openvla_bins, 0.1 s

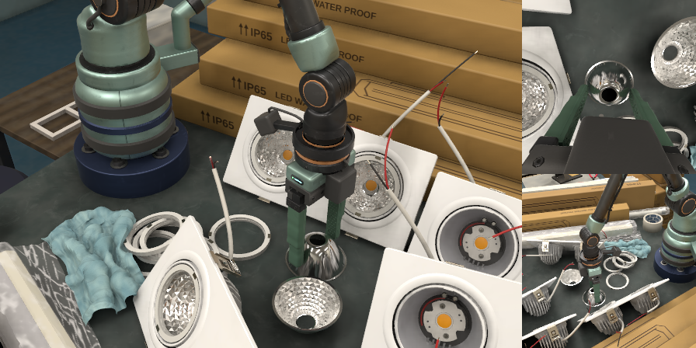R 70 88 774, 0 78 62, -71 44 -55, 61. Camera 581, 0 -78 -62

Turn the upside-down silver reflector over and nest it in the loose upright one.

128 127 127 128 128 128 183
